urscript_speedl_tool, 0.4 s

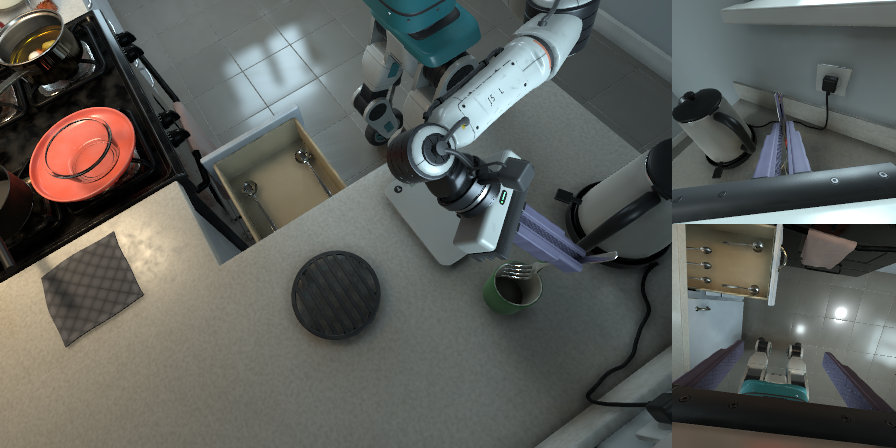R -193 473 788, 0 100 0, -53 0 85, 128. L 245 523 154, 77 55 -34, -40 0 -92, 9. Camera 921, -12 92 39, 99 13 0

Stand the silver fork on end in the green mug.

speedl(in_tool([0.000, 0.000, 0.000, 0.00, 0.00, 0.00]), a=5) # right
rq_move(0) # right
speedl(in_tool([-0.098, 0.011, 0.115, 0.00, 0.01, 0.01]), a=5) # left
rq_move(255) # left
